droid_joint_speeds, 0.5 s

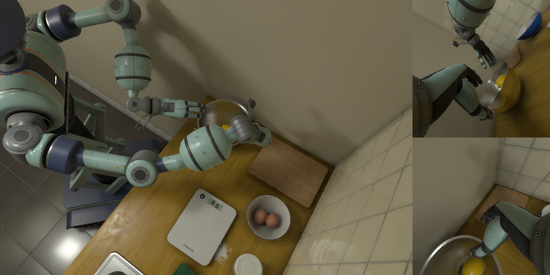R joints 78 24 -43 46 58 -80 54, 766 -240 144, -4 59 -80, 82 -43 -36, 72, tips 15 3 124, 21 90 125, 4 90 126, -12 91 122. L joints 109 -6 -116 102 29 -86 93, 562 -132 138, 65 20 -74, -73 43 -52, 72, tips 15 -3 125, 21 -90 126, 4 -90 125, -12 -91 122. Torso joints 412. Camera 506 -653 1026, 9 42 -90, 98 -19 0

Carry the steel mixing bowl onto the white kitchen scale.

[-0.13, -0.01, -0.02, 0.09, -0.03, 0.08, 0.06, 0.42, 0.000, 0.015, 0.000, 0.000, -0.020, 0.000, 0.000, -0.019, 0.000, 0.000, -0.019, 0.000, -0.34, -0.07, 0.07, -0.23, -0.23, -0.21, -0.10, 0.37, 0.000, -0.009, 0.000, 0.000, 0.014, 0.000, 0.000, 0.018, 0.000, 0.000, 0.020, 0.000, 0.001]
